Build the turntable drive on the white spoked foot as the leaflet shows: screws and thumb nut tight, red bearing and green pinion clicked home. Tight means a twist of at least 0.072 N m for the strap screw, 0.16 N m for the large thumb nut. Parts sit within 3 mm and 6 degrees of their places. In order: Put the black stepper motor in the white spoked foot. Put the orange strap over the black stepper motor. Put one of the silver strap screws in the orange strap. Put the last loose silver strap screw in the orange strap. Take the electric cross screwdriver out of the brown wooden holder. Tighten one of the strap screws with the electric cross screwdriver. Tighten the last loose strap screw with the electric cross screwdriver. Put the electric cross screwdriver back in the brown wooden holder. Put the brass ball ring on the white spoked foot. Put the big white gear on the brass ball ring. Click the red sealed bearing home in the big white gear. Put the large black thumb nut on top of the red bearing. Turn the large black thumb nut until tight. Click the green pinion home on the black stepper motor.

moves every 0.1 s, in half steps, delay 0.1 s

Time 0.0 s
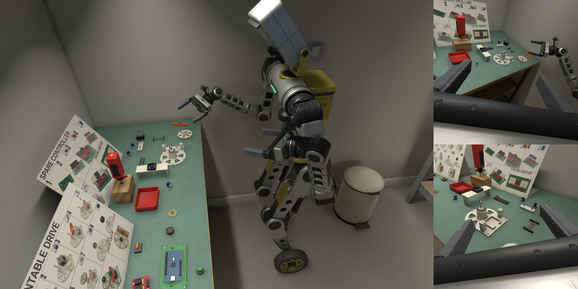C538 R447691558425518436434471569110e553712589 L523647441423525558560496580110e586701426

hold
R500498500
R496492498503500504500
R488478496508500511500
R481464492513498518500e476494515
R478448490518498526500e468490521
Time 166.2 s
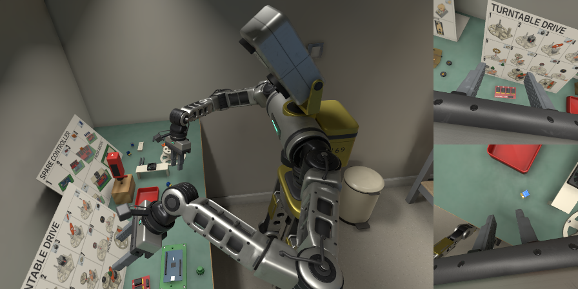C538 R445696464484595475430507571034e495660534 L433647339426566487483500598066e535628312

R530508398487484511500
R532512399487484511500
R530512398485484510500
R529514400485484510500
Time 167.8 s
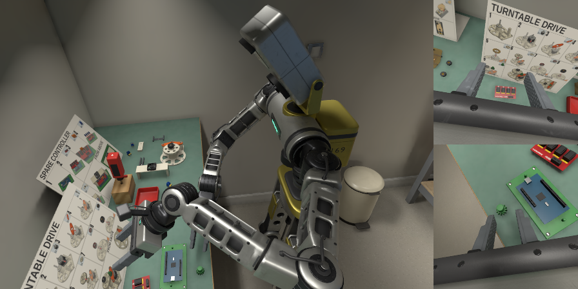C538 R471710378481572433404501529034e495680485 L433647339426566487482500598066e535628312

R502502492
hold
hold
R499514486
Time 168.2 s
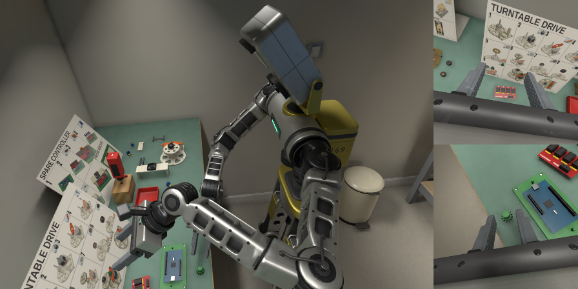C538 R473712373481569431404499526034e496680482 L433647339426566487483500598066e535628312

R498530474498498499500
R497538471
R496536478
R497530485
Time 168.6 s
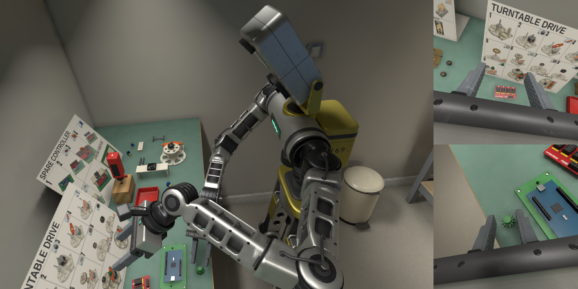C538 R472717369482569430403500525034e497681478 L433647339426566487482500598066e535628312

R499524493501500498500
R499514497
hold
hold
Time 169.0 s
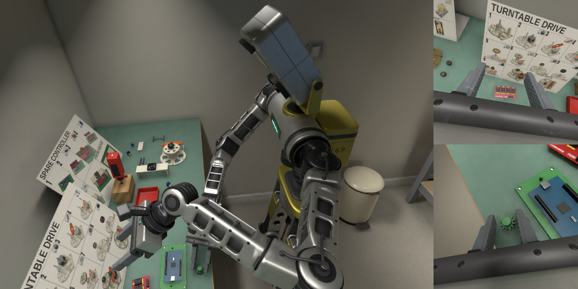C538 R472722366482569430403501525034e499681475 L433647339426566487483500598066e535628312

R500500500500500500466
hold
hold
hold
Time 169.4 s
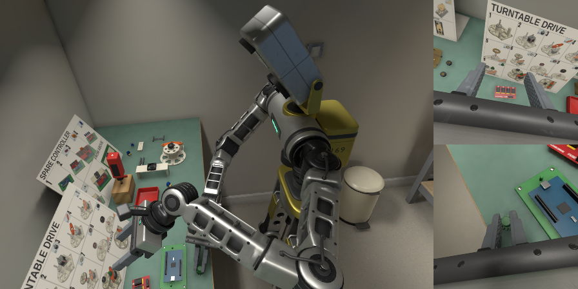C538 R472722366482569430403501525015e499681475 L433647339426566487483500598066e535628312

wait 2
R497476514500502500500
R492456532500506500500
R481458560500512500500
R474470586500518500500
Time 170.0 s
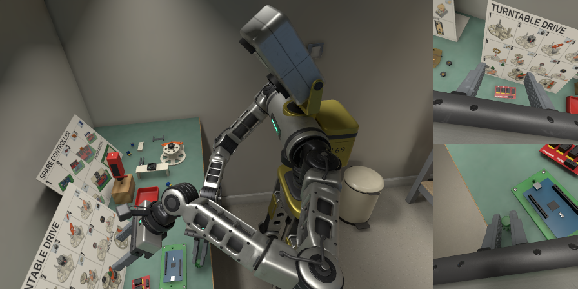C538 R471716371480569431404501528015e497681478 L433647339426566487483500598066e535628312

R471476600500520500500
R470476602500520500500
R471476600500520500500
R471476600500522500500
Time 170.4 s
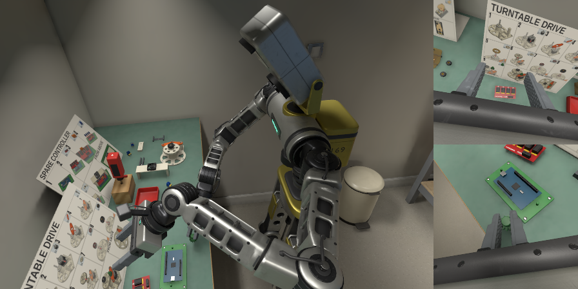C538 R464710393470569434409500542015e497683496 L433647339426566487483500598066e535628312

R470478602500522500500
R468476603500520500500
R470476602500520500500
R470476602500522500500
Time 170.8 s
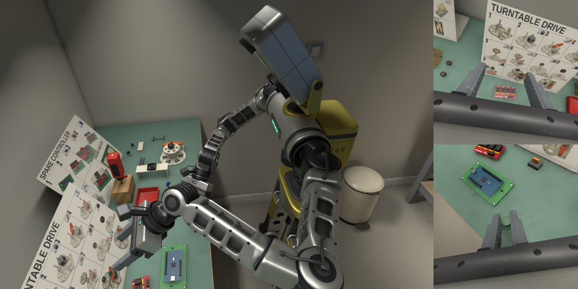C538 R458705415460569440417500556015e500682514 L433647339426566487483500598066e535628312

R470476602503522499500e517474575
R470476602501520498500
R470476602500520500500
R473476601500520500500
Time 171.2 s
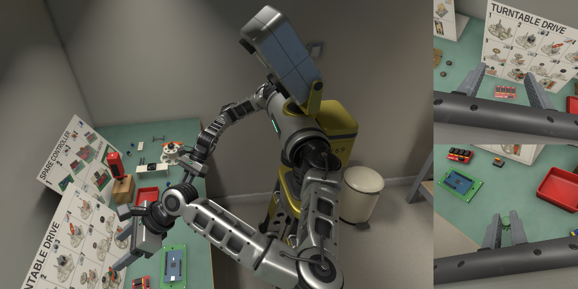C538 R452699437451569447427501569015e504677530 L433647339426566487483500598066e535628312

R473476601500520500500
R470476602500522500500
R470476602500522500500
R472476603500520500500e534448555
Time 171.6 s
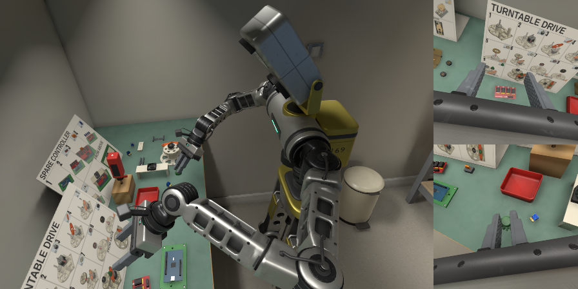C538 R446694460443569456439501579015e512669544 L433647339426566487483500598066e535628312

R472476603500520500500e535444553
R472474603502520501500
R472476603502520501500
R472476603500522500500
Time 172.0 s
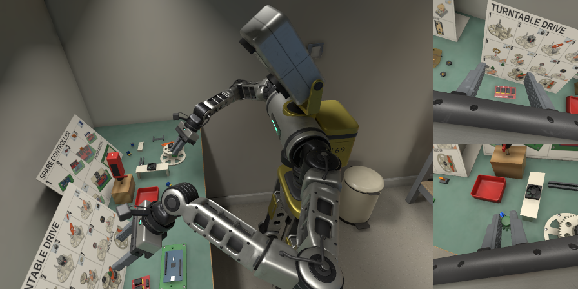C538 R440689482437569465452500587015e520658556 L433647339426566487483500598066e535628312

R472476603500522500500
R472478603500520500500
R472494603500520500500
R475514602500522500500
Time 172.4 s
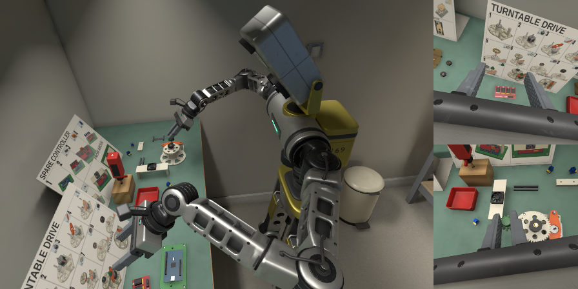C538 R434684502433569474464501593015e527648562 L433647339426566487483500598066e535628312

R477538594500520500500
R479554582500516500500
R484562564502512501500
R489558546502510501500
